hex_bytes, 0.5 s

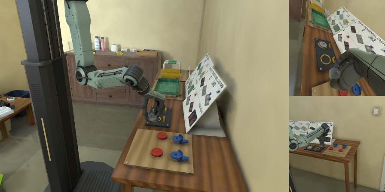R 44 476 914, -1 100 -1, 80 1 60, 42, tips 19 25 149, 31 85 150, 8 86 150, -14 51 68. Base. Camera 1363, 1 38 93, 100 -1 0

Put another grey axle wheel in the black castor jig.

ABFB748D77FE8038B2C44800800800800800800800800800800800800800800800
